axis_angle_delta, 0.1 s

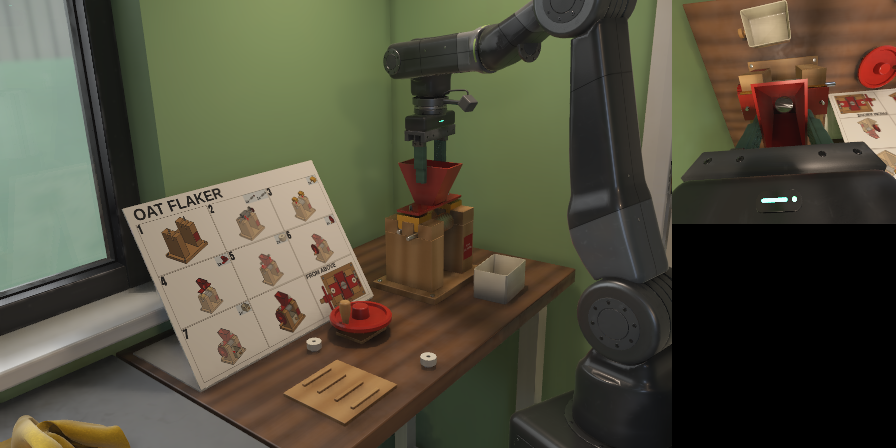R 534 16 230, 1 0 -100, -38 92 0, 55. Base. Camera -449 699 503, 86 -41 -30, -44 -90 -5

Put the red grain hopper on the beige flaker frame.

position: -0.1 0.0 -0.1; rotation: 0.77 0.64 0.00 0.3; gripper: 4.6
base: 0.0 0.0 0.0
